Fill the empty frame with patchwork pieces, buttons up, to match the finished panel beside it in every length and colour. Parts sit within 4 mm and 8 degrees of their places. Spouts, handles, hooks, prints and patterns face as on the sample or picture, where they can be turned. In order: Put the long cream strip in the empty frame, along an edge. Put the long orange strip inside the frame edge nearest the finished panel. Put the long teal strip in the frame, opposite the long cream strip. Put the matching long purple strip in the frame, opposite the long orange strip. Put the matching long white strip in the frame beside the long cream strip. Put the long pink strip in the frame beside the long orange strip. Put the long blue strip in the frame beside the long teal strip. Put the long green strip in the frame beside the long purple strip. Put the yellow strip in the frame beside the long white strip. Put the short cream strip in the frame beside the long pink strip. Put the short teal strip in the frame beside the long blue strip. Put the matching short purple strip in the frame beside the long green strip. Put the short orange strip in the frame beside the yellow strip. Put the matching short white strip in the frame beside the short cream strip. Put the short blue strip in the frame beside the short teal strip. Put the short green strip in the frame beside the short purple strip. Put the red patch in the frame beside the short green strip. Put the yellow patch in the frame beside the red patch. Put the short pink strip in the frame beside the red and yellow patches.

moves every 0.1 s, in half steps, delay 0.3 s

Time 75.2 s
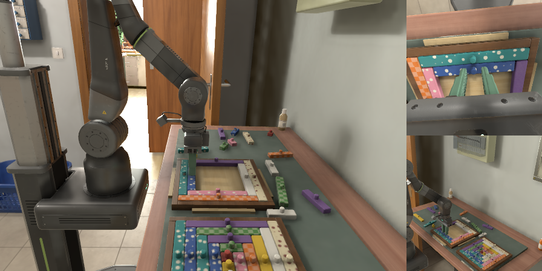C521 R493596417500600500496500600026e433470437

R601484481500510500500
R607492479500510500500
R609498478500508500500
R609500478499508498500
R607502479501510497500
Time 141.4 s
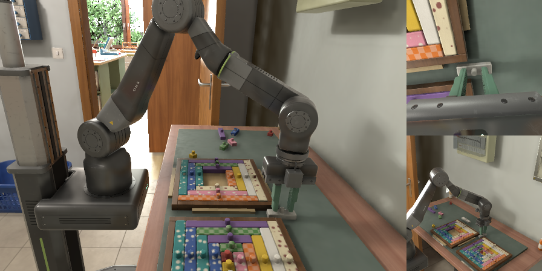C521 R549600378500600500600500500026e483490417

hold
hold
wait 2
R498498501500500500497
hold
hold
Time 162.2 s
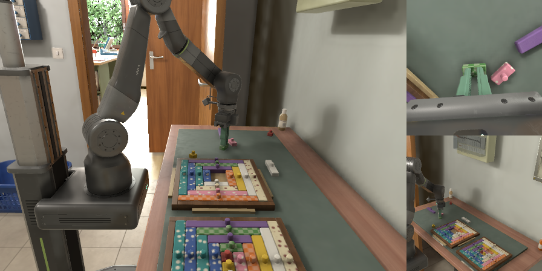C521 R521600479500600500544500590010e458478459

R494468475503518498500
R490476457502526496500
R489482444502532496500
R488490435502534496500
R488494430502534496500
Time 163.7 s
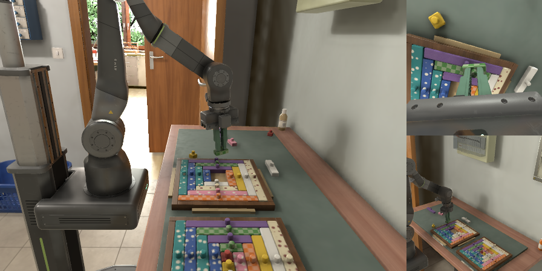C521 R515589439511599503592489538010e438471440

R493512462502526496500
R495512477501518497500
R498508489499510498500
R499502498500504500500
hold
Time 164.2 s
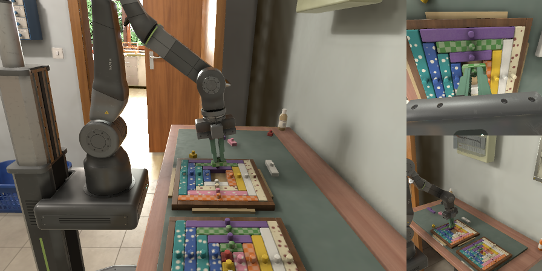C521 R512591423515599501599485508010e437471437

hold
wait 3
R499500503
hold
hold
R500498500
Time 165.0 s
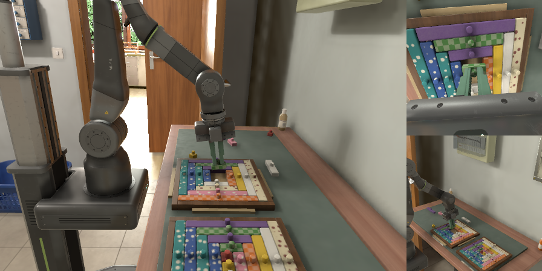C521 R512592422515599501599485503010e438471437

hold
R500504500
R500512500500498500500
R500516500
R500516500
R497512499
R493506500
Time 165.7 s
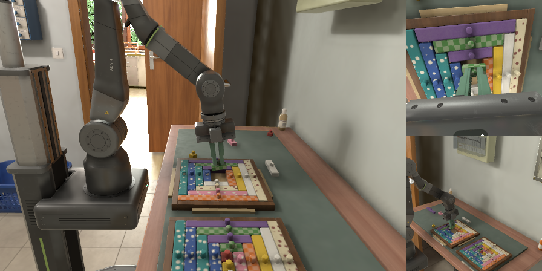C521 R512593423515599501599485504010e439471437

R496504500499500503500
R500506500498500513500
R503510501500500519500
R505514504501500521500
R503512505499500514500
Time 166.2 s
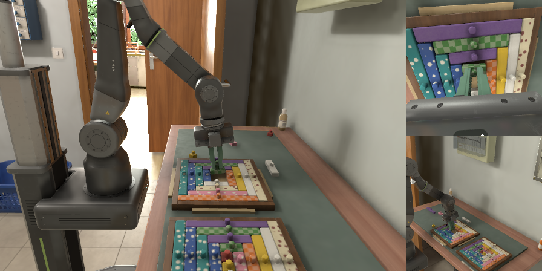C521 R512596422514599501599486504010e441471437

R500508504500500507500
R498504504499500503511
hold
hold
hold
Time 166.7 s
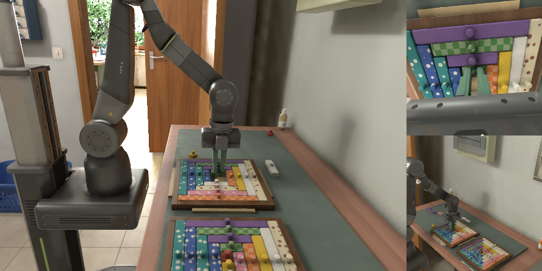C521 R513599423500600500600500504010e451473438

hold
hold
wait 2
R497484499
R499468503500498500500
R509458515499490498500
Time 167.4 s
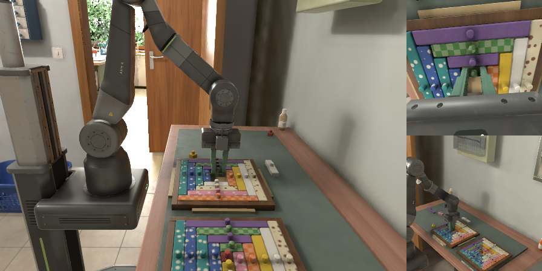C521 R513600423500600500600500504021e451473438

R522456531500482500500
R536464555500474500500
R549474573500468500500
R557484585500466500500
R561492592502466499500
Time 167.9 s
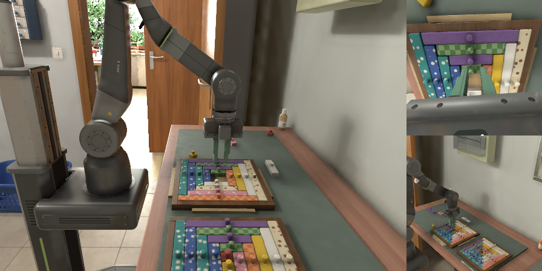C521 R515591427500600500599500512021e446472439

R562496593502464499500
R559498593500464500500
R559500593500466500500
R561500592502466499500
R560500590502466499500
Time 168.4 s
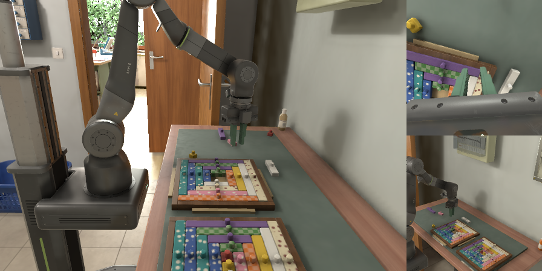C521 R531587450500600500590500543021e455475446

R560500590502466499500
R560498590502466499500
R560498590502464499500
R560498590500464500500
R560500590500466500500
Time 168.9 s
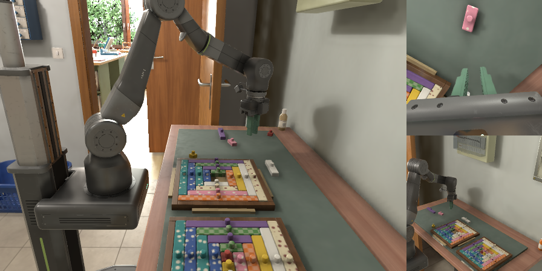C521 R548587476500600499571500570021e469482458

R558502591502466499500
R557502589502466499500
R554506580502466499500
R546510568502466499500
R531512547502474499500
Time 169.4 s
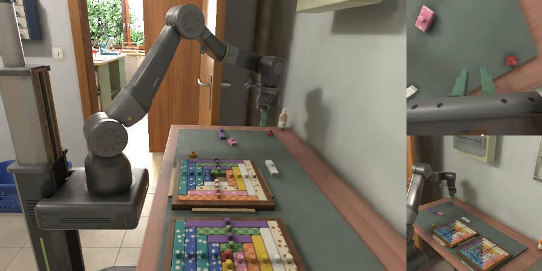C521 R565588502500600499544501590021e483495473

R517512527500482500500
R506506510500490500500
R500502500502496499500
R498498497
hold
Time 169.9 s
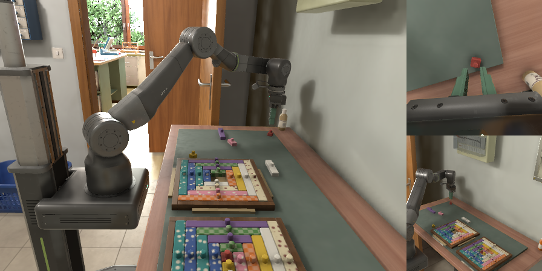C521 R576591518500600499518501598021e493509483

hold
hold
R498496497
R497496495
hold
hold
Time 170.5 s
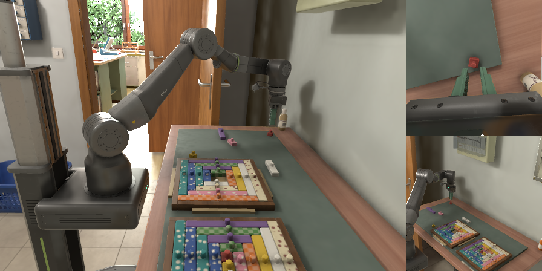C521 R576591519500600500516500599021e493510483

hold
R497512499
R497528499500502500500
R499536498
R499536498
R498528497
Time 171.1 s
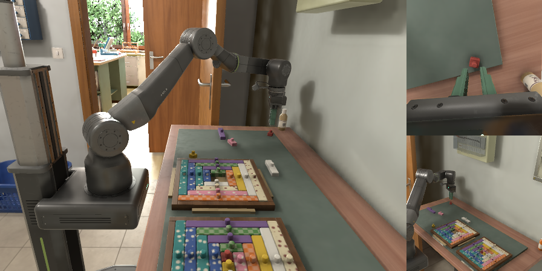C521 R576592518500600500516500599021e493510483

R496516498
hold
R499500498
R499498498500500500488
hold
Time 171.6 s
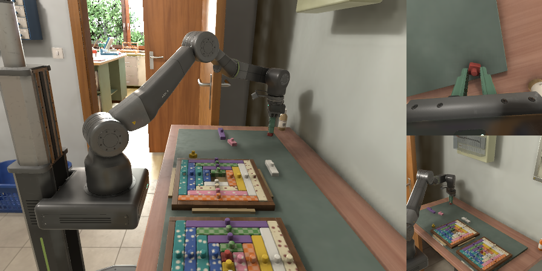C521 R576601519500600500517500598021e495512484

hold
hold
hold
hold
R498498497500500500497
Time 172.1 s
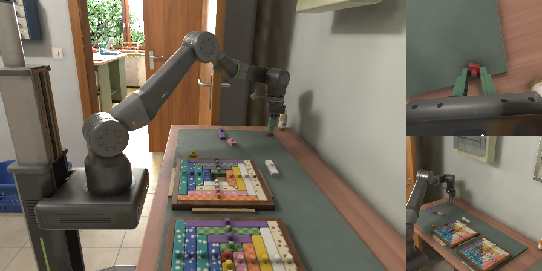C521 R576601519500600500517500598013e495512485

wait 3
R497490499
R497480499
R499468498
R497462495
R490462483500496500500
R477468467500494500500
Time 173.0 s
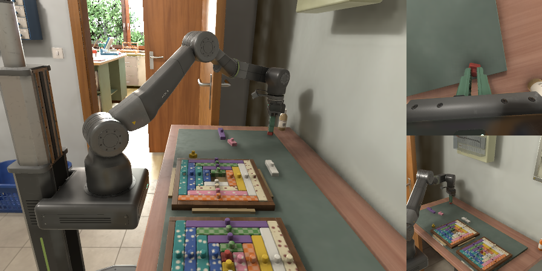C521 R576599519500600500517500599010e495512484

R464474445500492500500
R452480426500488500500
R445488414500488500500
R441494412500488500500
R440496410500488500500
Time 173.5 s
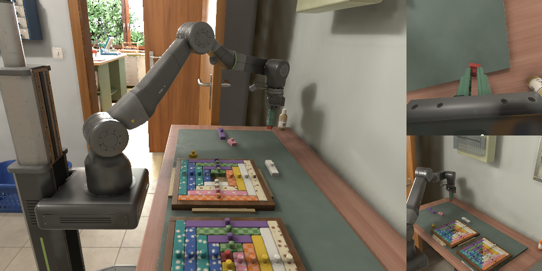C521 R572591512500600500513500599010e489503479

R442496409500488500500
R440498410500488500500
R440498410500488500500
R442498409498488501500
R442498409498490501500
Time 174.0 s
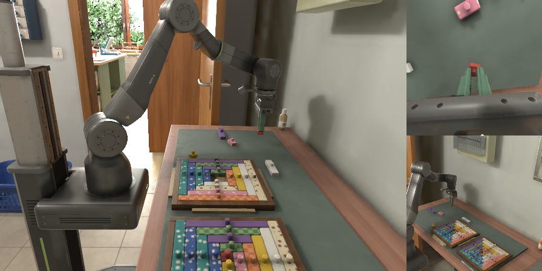C521 R556589488500600500501500600010e477488465

R440498410500490500500
R440498410500488500500
R440498410498488501500
R440500410498488501500
R441500412500488500500
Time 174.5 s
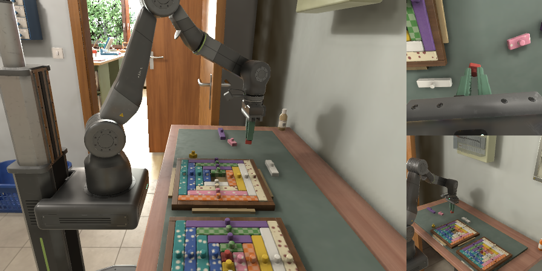C521 R540589463500600501490499600010e464479452

R441498412500488500500
R440500410498488501500
R441502412498488501500
R449504421498488501500
R456508433497490499500
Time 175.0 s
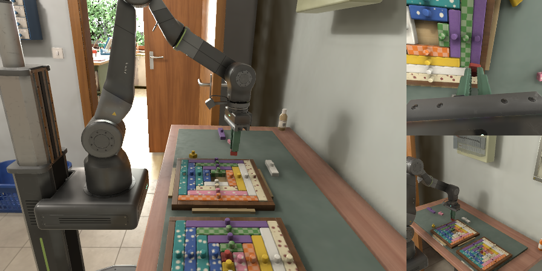C521 R524589438500600501478499598010e451473442

R468510452497492499500
R481510472498494501500
R493506488500496500500
hold
R498500501
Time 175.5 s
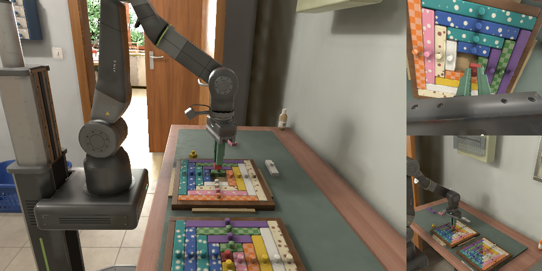C521 R511591417500600500468500595010e444472436

R498500501
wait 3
R499500503
hold
hold
R500500500
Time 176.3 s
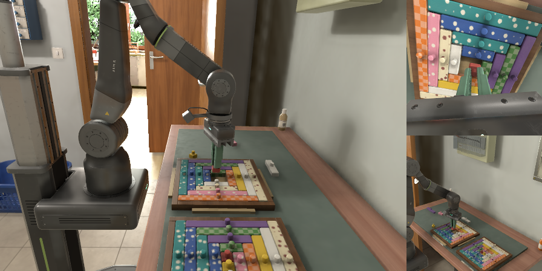C521 R510592416500600500467500594010e444472436

hold
R500506500
R498516501
R498522501
R500522500
R498520501
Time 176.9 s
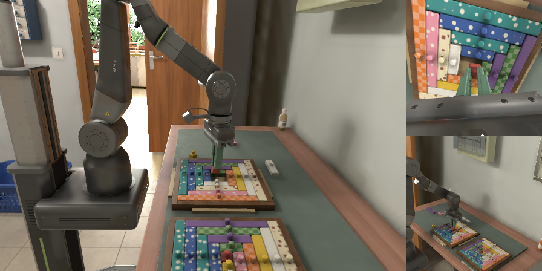C521 R510593417500600500467500594010e444472436

R495516503
R496512505
R496508505
R495504503500500500506
hold
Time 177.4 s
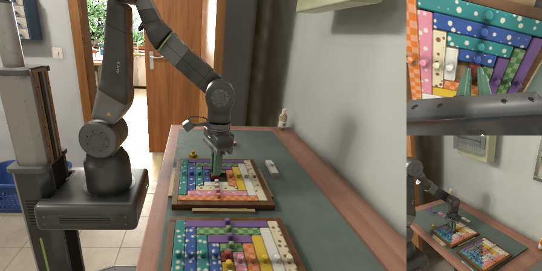C521 R510599417500600500467500594010e449473436

hold
hold
hold
hold
hold
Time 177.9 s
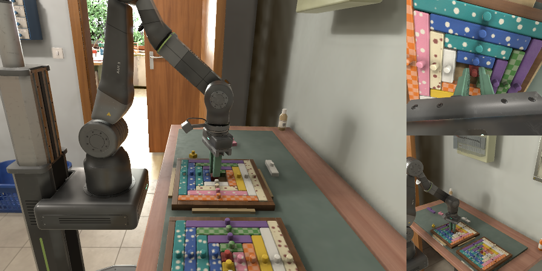C521 R509600418500600500467500594016e449473436

hold
R500484500
R499468503500500500506
R492458514500494500500
R484456528500488500500
R476464550500482500500
R470474565500478500500
R466484575500476500500
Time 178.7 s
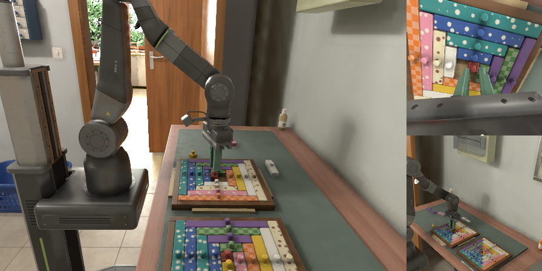C521 R509594419500600500465500594016e444472437

R463492581500476500500
R462500584501476502500
R463504581501476502500
R467508572501476502500
R472512562503476501500
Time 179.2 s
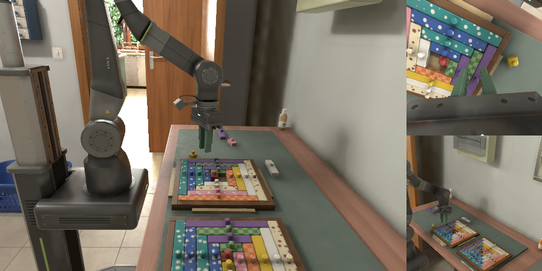C521 R501587437501600499447501585022e429470438

R481514545502482499500
R488514526500488500500
R495510510501492502500
R499504503
hold
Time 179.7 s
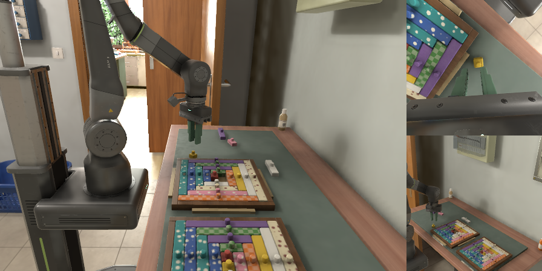C521 R493590455500600500430501572022e425470438

hold
R500514500
R500530500
R500538500
R500536500
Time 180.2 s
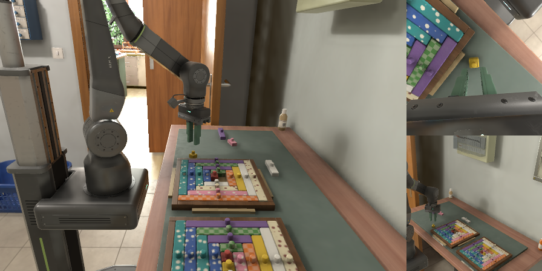C521 R492591456500600500428500569022e427470439

R500528500
R499518498
R499508498
hold
hold
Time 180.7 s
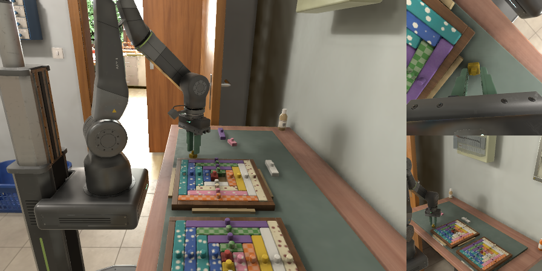C521 R492601456500600500428500569022e435471444

R500500500500500500487
hold
hold
hold
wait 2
R500490500500500500497
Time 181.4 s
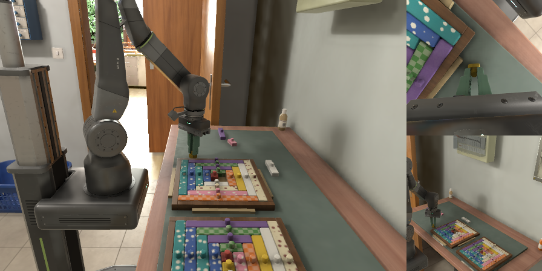C521 R492601456500600500428500569010e435471444

R500480500
R499470498
R500464496
R503464486497492499500
R510470475494482501500
R518478456490474504500
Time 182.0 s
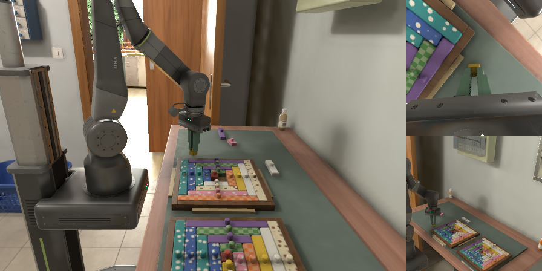C521 R492597456500600500428500569010e432470442

R526484439490468504500
R529490428490466504500
R529496426489466505500
R529498426487466506500
R531500425488466503500
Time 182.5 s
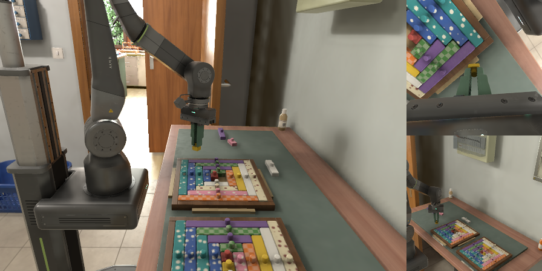C521 R496590447499600494416502554010e429470439

R531502425488466503500
R531502427488466503500
R529508433488466503500
R526512442488468503500
R517514459490474504500
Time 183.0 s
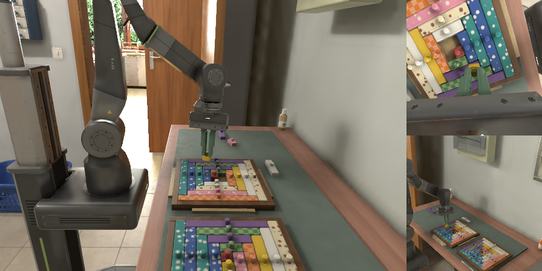C521 R504589426498599483403502524010e436471440

R509514476494480501500
R503508489
hold
hold
R500508500
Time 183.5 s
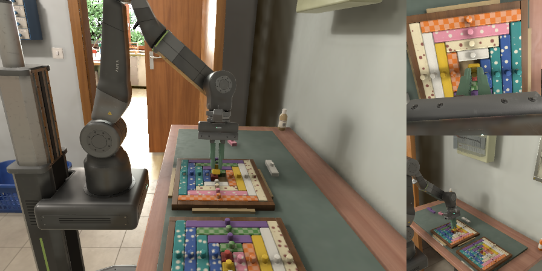C521 R510593412501597475400500497010e445472439

R500516500
R500516500
R498514501
R499508503
R499504506502500499500
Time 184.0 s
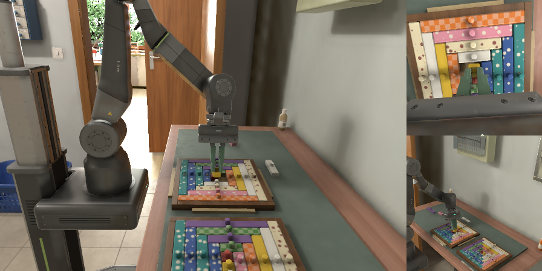C521 R511594412501597474400500497010e447472439

R498504501514500501500
R498506497527500502500
R497512495533500501500
R497514495533500501500
R495510496519500500500
